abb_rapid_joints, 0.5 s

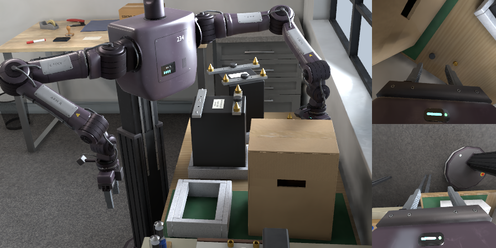R joints 79 114 -121 137 -56 -25 -115, 179 -368 890, 0 1 -100, -63 77 0, 70. L joints 96 51 -123 83 -62 7 14, 510 344 905, -1 -1 -100, -94 34 0, 58. Torso joints 809. Base. Camera 1282 -1053 1790, -65 61 -45, 71 70 -7
T_ROB_R: MoveAbsJ [79.3,113.7,-121.3,136.9,-55.8,-25.1,-115.2], vmax, fine, tool0;
T_ROB_R: g_MoveTo 70.1;
T_ROB_L: MoveAbsJ [96.0,50.7,-123.3,83.4,-61.9,7.4,13.7], vmax, fine, tool0;
T_ROB_L: g_MoveTo 58.1;
Set_torso [809.4];
Set_base [0.0,0.0,0.0];

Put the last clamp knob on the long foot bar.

T_ROB_L: MoveAbsJ [84.7,46.3,-119.9,72.1,-56.5,6.5,29.1], vmax, fine, tool0;
Set_base [-0.2,0.1,0.0];
